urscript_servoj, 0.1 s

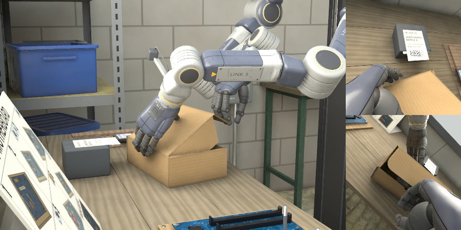R joints 9 42 -79 114 7 -110 75, 378 19 939, 0 0 -100, 100 -2 0, 14, tips 15 32 124, 21 61 125, 4 62 126, -13 63 122, -27 64 110. L joints 11 63 -52 41 78 -75 31, 603 2 931, -52 -62 -59, -82 17 55, 96, tips 15 11 123, 21 -106 124, 4 -106 125, -12 -107 122, -28 -104 102. Torso joints 613. Base. Camera 1116 977 1186, -49 -85 -19, -87 50 -1
servoj([0.1597, 0.7407, -1.3744, 1.9819, 0.1167, -1.9164, 1.3088]) # right
rq_move(217) # right
set_thumb([0.015, 0.032, 0.124]) # right
set_index([0.021, 0.061, 0.125]) # right
set_middle([0.004, 0.062, 0.126]) # right
set_ring([-0.013, 0.063, 0.122]) # right
set_little([-0.027, 0.064, 0.110]) # right
servoj([0.2000, 1.1021, -0.9134, 0.7239, 1.3694, -1.3035, 0.5467]) # left
rq_move(0) # left
set_thumb([0.015, 0.011, 0.123]) # left
set_index([0.021, -0.106, 0.124]) # left
set_middle([0.004, -0.106, 0.125]) # left
set_ring([-0.012, -0.107, 0.122]) # left
set_little([-0.028, -0.104, 0.102]) # left
set_torso([0.613])
set_base([0.000, 0.000, 0.0000])

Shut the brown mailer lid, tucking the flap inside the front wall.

servoj([0.1896, 0.7313, -1.3796, 1.9304, 0.1065, -1.8442, 1.2923]) # right
set_little([-0.028, 0.064, 0.110]) # right
servoj([0.2080, 1.0896, -0.9147, 0.7475, 1.3653, -1.2992, 0.5476]) # left
set_thumb([0.013, 0.010, 0.124]) # left
